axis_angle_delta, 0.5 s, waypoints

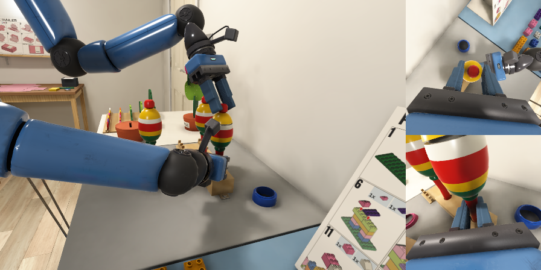R 562 -51 79, 65 69 -31, 73 -69 0, 18. L 561 -52 224, 25 -49 -84, -89 -45 0, 38. Base. Camera 347 -535 339, 31 89 -34, 95 -31 4

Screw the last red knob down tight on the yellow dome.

right position: 0.0 0.0 0.0; rotation: 0.56 0.76 0.32 0.2; gripper: 0.0
left position: 0.2 -0.1 -0.1; rotation: 0.89 0.46 0.00 31.8
base: 0.0 0.0 0.0
